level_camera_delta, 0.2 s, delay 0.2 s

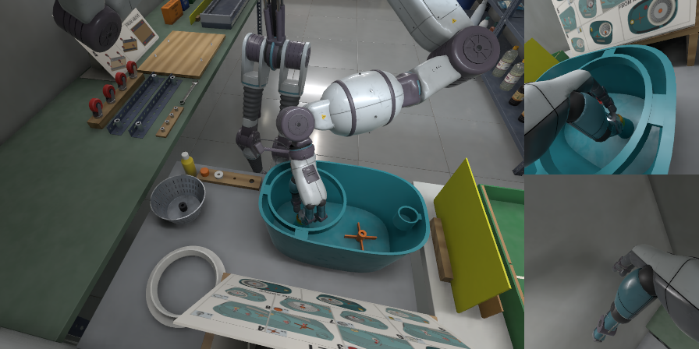R -292 -30 386, 30 43 -85, -92 -11 -37, 119, tips 21 -14 152, 30 130 154, 6 130 155. L 98 661 398, -2 100 -2, -46 0 89, 17, tips 28 -39 153, 29 -81 155, 3 -73 154. Camera 749, -2 78 63, 100 2 0

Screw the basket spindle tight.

R500500500t500500500 L500500500500500500486t492494498i503509499m505499499
